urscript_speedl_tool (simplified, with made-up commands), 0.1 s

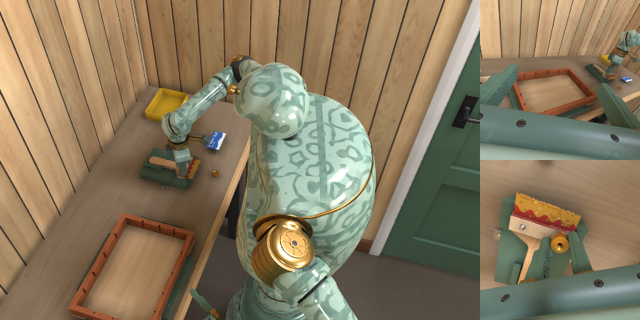R -185 1220 1029, 0 100 1, 28 1 -96, 24. L -143 1010 438, -63 15 77, 77 -3 64, 110. Base. Camera 2138, 0 75 66, 100 -1 0

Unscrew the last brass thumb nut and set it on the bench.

right: speedl(in_tool([0.001, 0.000, 0.000, -0.01, -0.08, -2.15]), a=5)
right: rq_move(255)
left: speedl(in_tool([0.000, 0.000, 0.000, 0.00, 0.00, 0.00]), a=5)
left: rq_move(0)
set_base([0.000, 0.000, 0.00])
